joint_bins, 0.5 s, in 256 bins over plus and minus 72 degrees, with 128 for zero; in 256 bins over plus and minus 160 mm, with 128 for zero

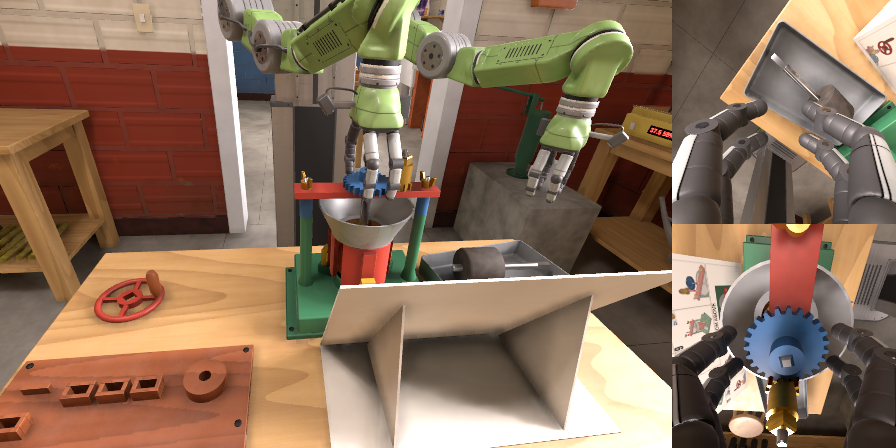R joints -28 15 46 50 123 144 -34, 528 46 267, 0 0 -100, -99 -10 0, 91, tips 19 -53 146, 18 54 146, -18 53 146, -18 -52 146. L joints 31 -5 67 41 134 128 -126, 474 432 220, 0 0 -100, 65 -76 0, 32, tips 19 24 146, 18 -24 147, -18 -24 147, -18 24 146. Torso joints 801. Base. Camera 1051 -90 490, -85 14 -50, 13 99 5

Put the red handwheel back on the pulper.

128 128 136 125 120 138 129 184 128 128 128 128 128 128 128 128 128 128 128 128 128 128 128 128 128 128 128 65 128 128 128 128 128 128 128 128 128 128 128 128 128 128 128 128
